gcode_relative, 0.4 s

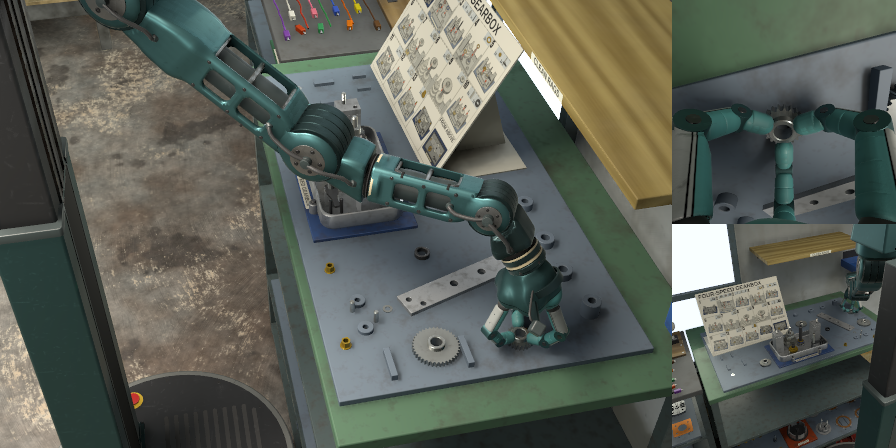R 594 -308 879, 0 0 -100, -73 68 0, 22, tips 0 -20 136, 16 9 136, -17 10 136. Base. Camera 151 -1169 1941, 14 73 -66, 98 -19 -1

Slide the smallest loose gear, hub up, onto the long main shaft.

G91 G1 X-0.1 Y0.0 Z12.9 A0.0 B0.0 C0.0 S7.3
M100 (thumb) 0.0 2.6 -1.8
M100 (index) -4.2 -3.1 -3.9
M100 (middle) 4.2 -2.1 -3.9
